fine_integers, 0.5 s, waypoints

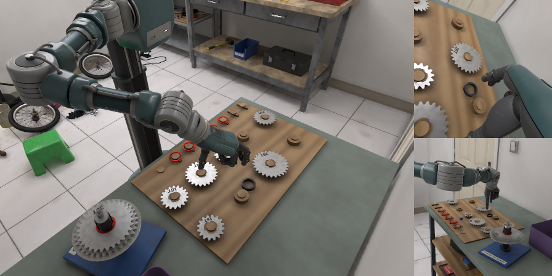R 566 -296 120, 1 1 -100, 74 67 1, 96, tips 15 -10 124, 24 103 125, 7 104 125, -10 40 66, -22 39 60. Base. Camera 815 -719 653, -42 61 -67, 84 55 -4
56613,-29644,12007,12731,28645,207,9600,1534,-1010,12357,2405,10347,12508,676,10380,12537,-979,4043,6588,-2172,3894,5960,0,0,0

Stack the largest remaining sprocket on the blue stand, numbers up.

63749,-14633,6360,13512,28274,133,9600,1542,-1008,12358,2411,10297,12549,671,10399,12535,-980,4041,6535,-2155,3897,5969,-9,0,1
